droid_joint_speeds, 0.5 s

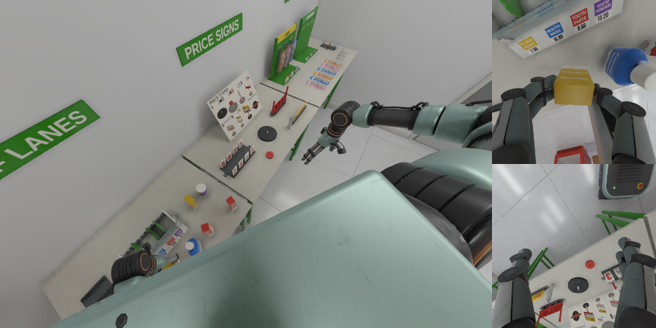R joints -31 88 105 79 -60 -73, 356 -509 290, 0 0 -100, 0 100 0, 126, tips 0 -75 146, 12 74 147, -12 74 147. L joints -32 8 116 7 -84 99, 235 266 133, 0 0 -100, 9 -100 0, 47, tips 0 32 145, 12 -32 147, -12 -32 146. Torso joints 945. Base. Camera 112 -31 911, 47 -21 -86, -42 -91 0

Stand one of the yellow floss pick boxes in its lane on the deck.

[-0.04, 0.05, -0.01, 0.04, 0.05, 0.00, 0.00, 0.000, 0.000, 0.000, 0.000, 0.000, 0.000, 0.000, 0.000, 0.000, 0.28, 0.78, -0.01, 0.72, -0.15, 0.82, 0.74, 0.000, 0.000, 0.000, 0.000, 0.000, 0.000, 0.000, 0.000, 0.000, 0.000, 0.000, 0.000, 0.000]
